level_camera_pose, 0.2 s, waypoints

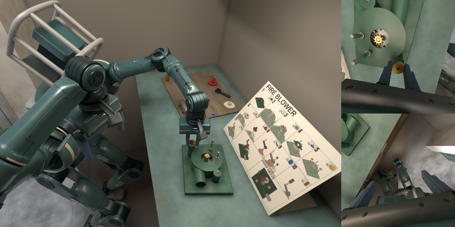R -175 430 372, -1 100 0, -52 0 -86, 110. L 91 632 534, 0 100 1, -100 0 2, 27. Base. Camera 733, 0 67 75, 100 -1 0
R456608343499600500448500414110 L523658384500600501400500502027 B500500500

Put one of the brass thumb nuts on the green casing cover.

L523659384500600501400500502000
